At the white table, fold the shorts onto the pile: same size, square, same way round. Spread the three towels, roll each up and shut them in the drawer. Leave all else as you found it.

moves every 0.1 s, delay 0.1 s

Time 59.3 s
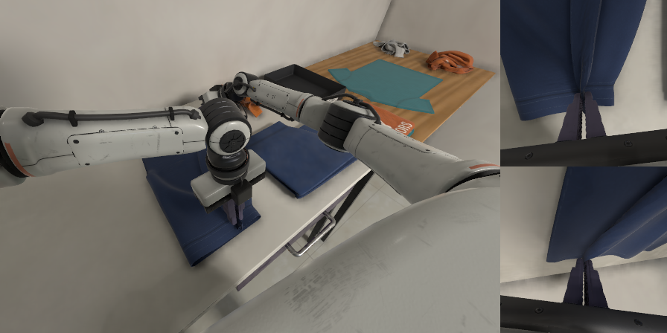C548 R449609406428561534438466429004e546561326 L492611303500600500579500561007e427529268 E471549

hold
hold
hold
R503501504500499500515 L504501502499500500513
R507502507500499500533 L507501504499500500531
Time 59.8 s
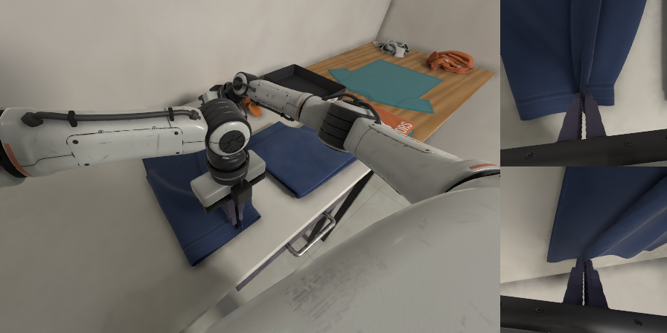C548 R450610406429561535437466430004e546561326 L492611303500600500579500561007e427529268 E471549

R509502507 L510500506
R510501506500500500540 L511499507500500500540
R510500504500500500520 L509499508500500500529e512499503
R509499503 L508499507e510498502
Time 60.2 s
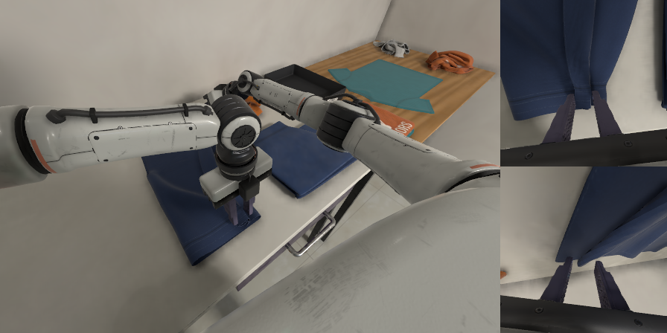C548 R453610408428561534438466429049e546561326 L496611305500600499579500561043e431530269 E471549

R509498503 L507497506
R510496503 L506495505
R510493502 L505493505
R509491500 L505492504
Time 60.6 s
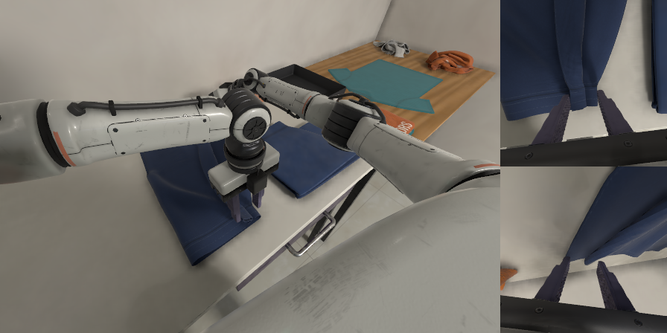C548 R457609410428561534438466429050e549560326 L499610308500600499579500561050e435529270 E471549

R509489500 L504491503
R508489500 L503491502
R506493500 L501494501
hold
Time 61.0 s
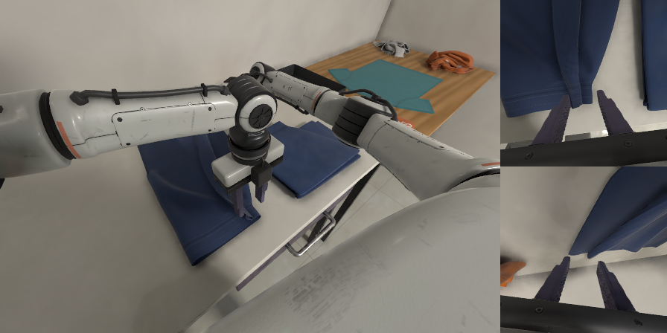C548 R461605410428561534438466429050e554559327 L500606309500600499579500561050e437528270 E471549

hold
hold
R498498498500500500497 L496499501500504500503
R497497497500500500493 L491497501500509500510
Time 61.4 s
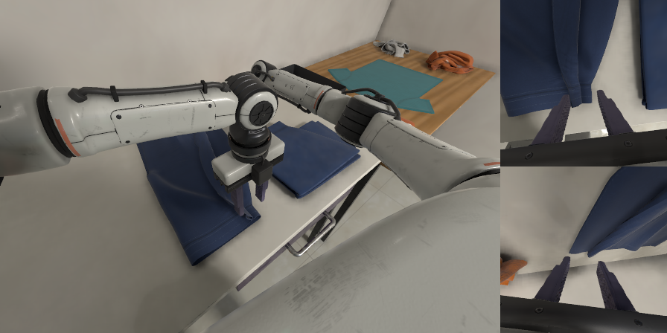C548 R461604410428561534438466429050e555559327 L500606309500600499580500559050e437527270 E471549

R497495497 L487496502500514500500
R497495496500500500489 L486496503500517500516
R496495495 L485496503500518500500
R495496495500500500496 L485496503500518500506
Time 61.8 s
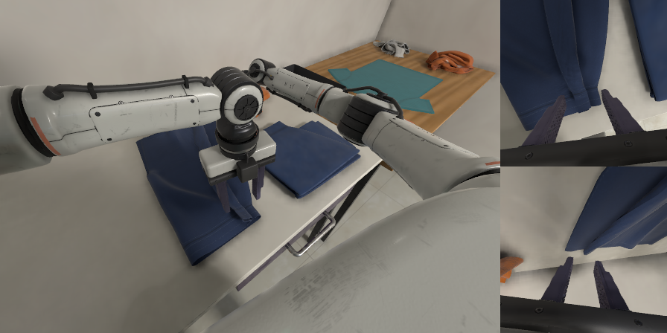C548 R460602408428561534438466429039e556558327 L495604310500600499591500542066e433527269 E471549

R495496495 L484496504500518500500e490496497
R495496495500500500495 L485497504500518500506
R495497494 L485498505501518500500
R495498494500500500496 L485498506500518500506
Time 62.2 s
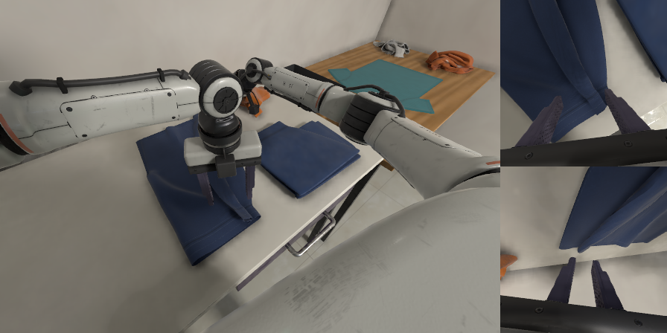C548 R458600406428561534438466429030e557557327 L487602312500600500599500512078e427527268 E471549

R494498494 L485499506500518501500
R494499495500500500496 L486499506500518500504
R493499494 L486500508502517499500
R492499493500500500497 L485500510503517498504
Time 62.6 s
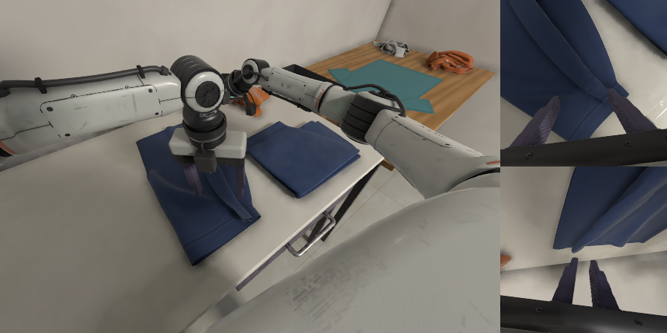C548 R456600403429561534437466430022e557557327 L482602314501600500599499488088e424528267 E471549

R492500493 L485500510504517498500
R492501493500500500497 L484501511505517497504
R491501492 L483502513505517497500e484503493
R490501492500500500496 L482502514504517497504e486502493
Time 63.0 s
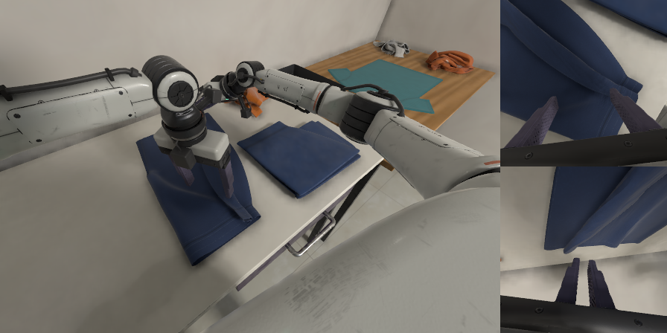C548 R452600400429561535437467430016e557557327 L475602319505600506593497463096e417529264 E471549

R490502492 L483502514504517497500
R491503492 L483503514505517497504
R490502491 L483504513505518497500
R490503491500500500496 L484504513504518497504
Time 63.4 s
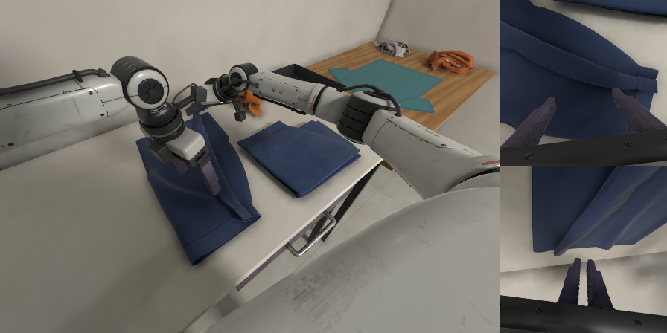C548 R448600397429561535437467430012e555557327 L467603325512599510580496440104e411531261 E471549

R491504492 L486505512504517497500
R492505493500500500494 L488505511505517497504
R492504494 L491506508505517497500
R492505495 L492507507505516497503
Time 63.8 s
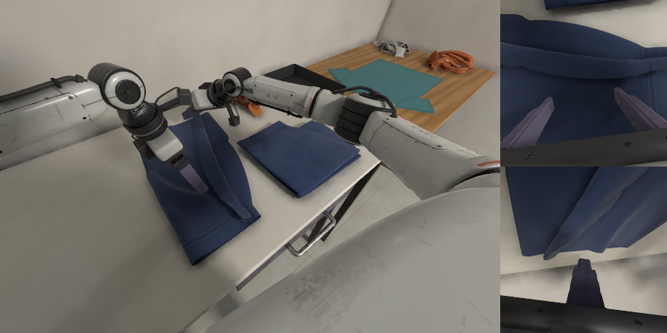C548 R443602393429561535437467430000e553558327 L461605330521597513559498419112e407537259 E471549

R494508495 L496510504504515498500
R496512496 L499512503503512498500
R497517497 L502514503502507499500
R498520498 L502515503e504504503
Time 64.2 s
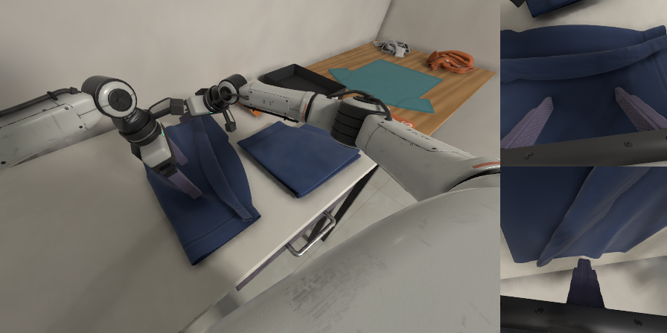C548 R441606392429561535437467430000e552559327 L460610332526596513544500410115e406541258 E471549

R499514500 L502510501
L501503500
hold
hold
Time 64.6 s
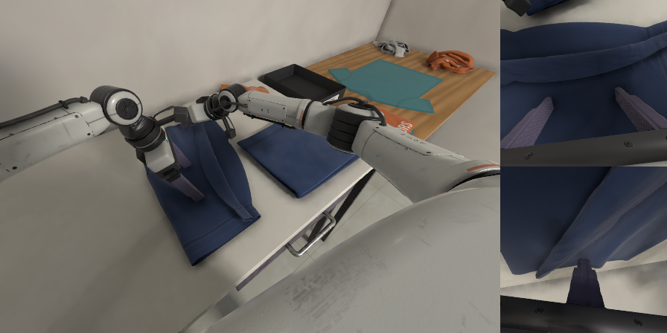C548 R441611391429561535437467430000e551562326 L461613332526596513544500410115e407542258 E471549

hold
R503500502 L504500503
R506500504 L509500505
R510500506 L514500506
R511500507 L515500508
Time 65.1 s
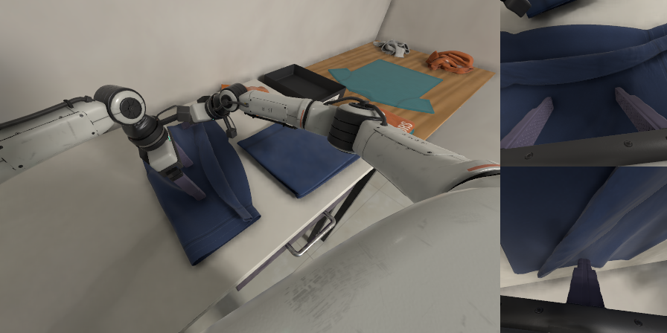C548 R442611392429561535437467430000e551562326 L463613333526596513544500410115e408542259 E471549

R511500508499500500500 L516500508
R512500508 L516500508
R512500507 L516500508
R511500507 L517500508
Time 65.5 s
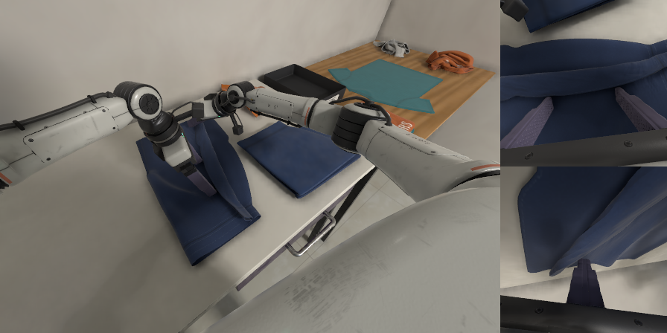C548 R447611395429561534437466430000e554562326 L469613337526596513544500410115e415543263 E471549

R511499508 L517500508
R511500508 L517500509
R512500508 L516500509
R511500507 L516500508
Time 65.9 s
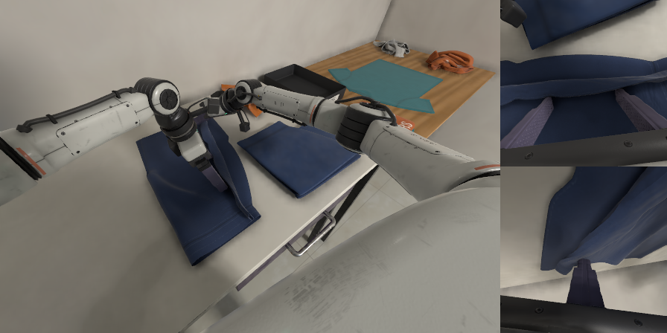C548 R453611399429561534437466430000e556562326 L478613341526596513544500410115e424544267 E471549

R511500507 L517500508
R511501508 L517500508500500500500
R512501508 L516500508
R511500507 L516500508
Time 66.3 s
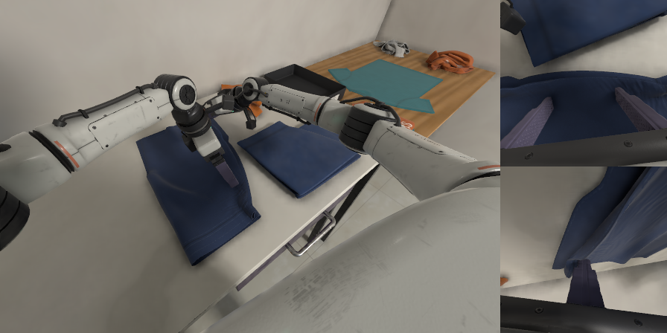C548 R457611402429561534437466430000e558562326 L485613344526596512544500410115e433544270 E471549

R509500506 L513500507
R506500504 L509500505500500500500
R503500502 L504500503
hold
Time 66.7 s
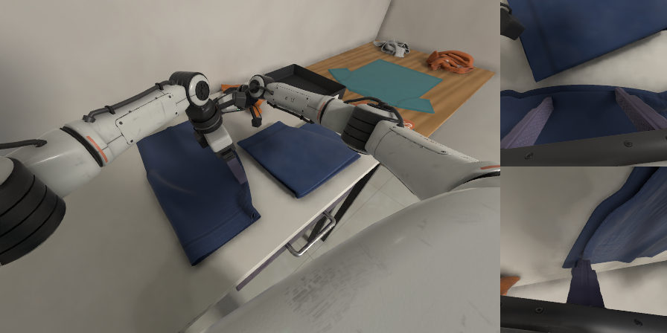C548 R461611404429561534437466430000e559562326 L489613347526596512544500410115e439544271 E471549

hold
R496501503503501498500 L500495500e498493500
R491502506506503495500 L501491499
R488502508509506493500 L501487498
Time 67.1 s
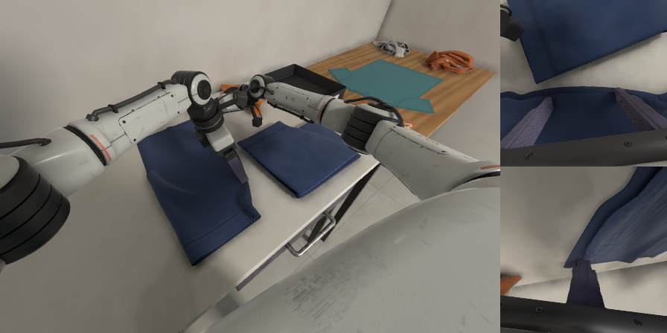C548 R461611405430561536437468430000e558562326 L490613347526596512544500410115e440543271 E471549

R489501510510506493500 L501485496
R491500513507504496500 L499484492
R494501516 L497485487
R497501516 L493486483
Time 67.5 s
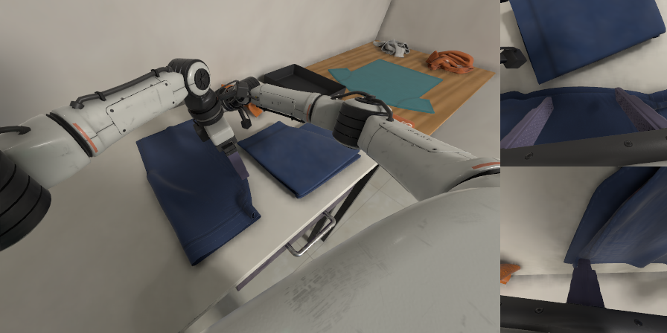C548 R456612410438562548429482431000e552560327 L490607345526596512544500410115e437539271 E471549

R500500514 L491488480500499500500
R504500511 L491490479500497501500
R506501508 L491493478500494503500
R507500506 L490496478499492504500
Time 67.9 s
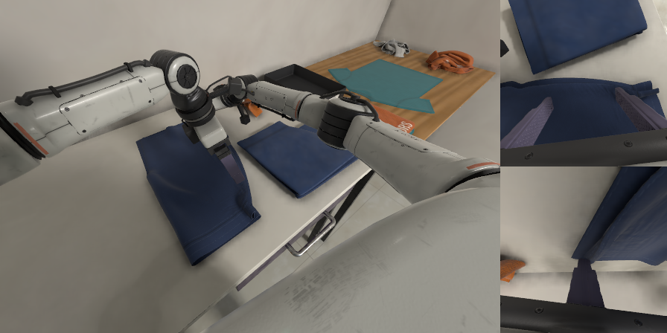C548 R456612416438562548429482432000e545559326 L487601337525596514546501411115e425536268 E471549

R507500505 L490496479499491504500
R506500505 L489497479499491504500e486487493
R505500505 L489498478499492504492
R504499503 L490499478500495503500
